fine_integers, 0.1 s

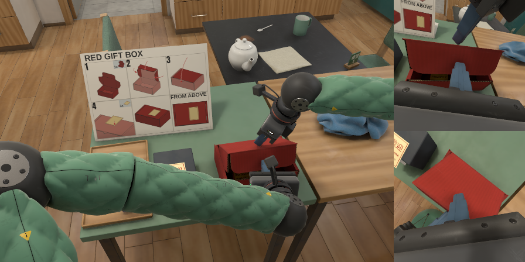R 793 -84 957, 23 26 -94, 74 -68 0, 0. L 731 -82 924, 90 -20 -38, -22 -98 0, 0. Base. Camera 267 191 1566, 70 -13 -71, -20 -98 -2
79259,-8432,95666,-27099,-11878,-4779,0,73057,-8245,92392,24966,-2768,16766,0,0,0,0

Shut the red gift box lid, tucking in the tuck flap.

78720,-8454,95145,-27099,-11881,-4776,0,73640,-8246,91154,24977,-2763,16759,0,3,0,-2
